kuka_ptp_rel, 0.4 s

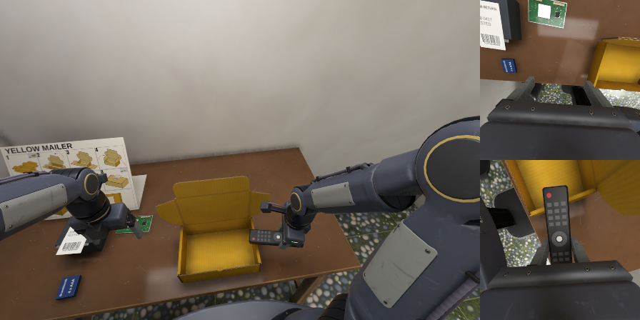R joints -29 18 -29 134 -10 27 -67, 325 -181 136, 6 13 -99, 97 -25 3, 43. L joints -28 8 -37 119 -19 53 3, 354 283 213, 0 0 -100, 0 -100 0, 100. Torso joints 570. Base. Camera 52 -11 766, 70 -10 -71, -13 -99 0

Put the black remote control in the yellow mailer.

R: PTP_REL {A1 -6.79, A2 8.51, A3 12.35, A4 -5.06, A5 5.59, A6 0.40, A7 3.07}
R: GRIP(39.9)
